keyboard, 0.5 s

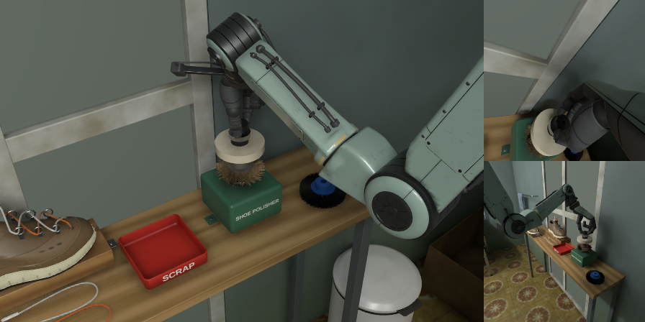R -16 604 907, 1 100 0, 15 0 99, 27, tips 20 33 149, 31 79 150, 8 79 150, -13 48 74. Camera 827, -1 61 79, 100 2 0

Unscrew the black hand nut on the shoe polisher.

> q38 x15 ring 0 2 -5
